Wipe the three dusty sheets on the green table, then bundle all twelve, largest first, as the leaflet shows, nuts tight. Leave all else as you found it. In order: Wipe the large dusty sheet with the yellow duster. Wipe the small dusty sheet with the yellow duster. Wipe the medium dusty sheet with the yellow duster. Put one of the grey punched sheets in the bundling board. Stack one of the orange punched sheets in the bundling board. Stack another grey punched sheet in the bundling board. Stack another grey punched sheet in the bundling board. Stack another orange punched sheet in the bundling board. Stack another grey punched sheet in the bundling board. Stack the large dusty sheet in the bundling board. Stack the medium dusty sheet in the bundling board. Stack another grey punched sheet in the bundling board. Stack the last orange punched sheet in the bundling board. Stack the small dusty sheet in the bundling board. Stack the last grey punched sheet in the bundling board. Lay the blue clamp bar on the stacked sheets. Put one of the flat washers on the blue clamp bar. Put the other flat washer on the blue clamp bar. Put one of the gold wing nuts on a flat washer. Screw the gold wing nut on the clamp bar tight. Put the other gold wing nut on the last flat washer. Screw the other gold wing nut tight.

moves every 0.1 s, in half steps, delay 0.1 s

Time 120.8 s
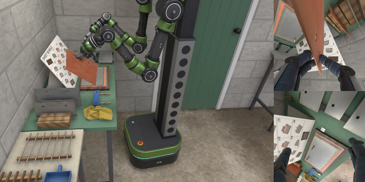C535 R419652630476592469575538554126t500425645i512574646m488574647e515652632 L428630517450576542429493429000t500505644i512492646m488494646e528650520

L530540626500544496500
L532540626500544496500
L533538628500542494500
L533534628500542494500
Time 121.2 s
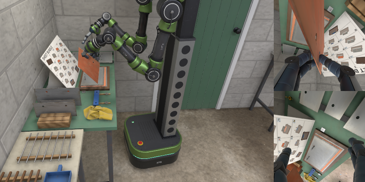C535 R419652630476592469575538554126t500425645i512574646m488574647e515652632 L433638539464577552414494450000t500505644i512492646m488494646e534652523

L535530628500544494500t500472482i500527484m500527484
L535526630501544492500
L532532618501540492500
L524546598501532494500
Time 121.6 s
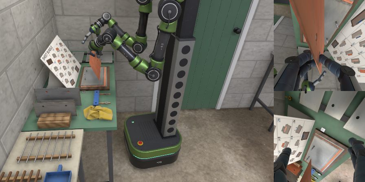C535 R419652630476592469575538554126t500425645i512574646m488574647e515652632 L439644561481579558404497473000t500505644i512493646m488494646e536652526

L516562569502520496500
L510572543502510498500
L506560522
L503536508
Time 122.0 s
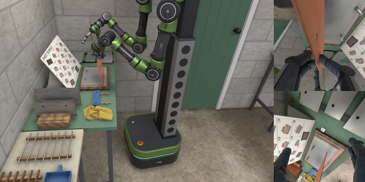C535 R419652630476592469575538554126t500425645i512574646m488574647e515652632 L442654576493579561401500488000t500505644i512493646m488494646e537652527

hold
L502500500500500502500
hold
hold
